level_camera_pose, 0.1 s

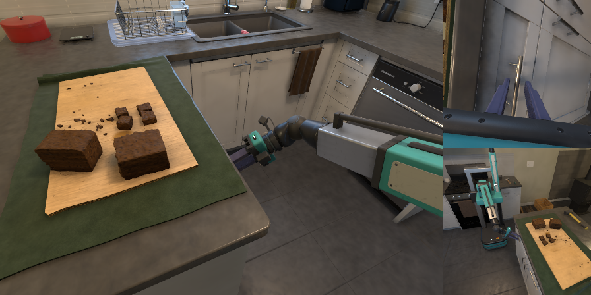R 14 562 486, -81 56 -16, 52 82 22, 34. Camera 601, 1 68 73, 100 -2 0
R504640371419556484552582522034

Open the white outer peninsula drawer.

R504640371419556484552582522000
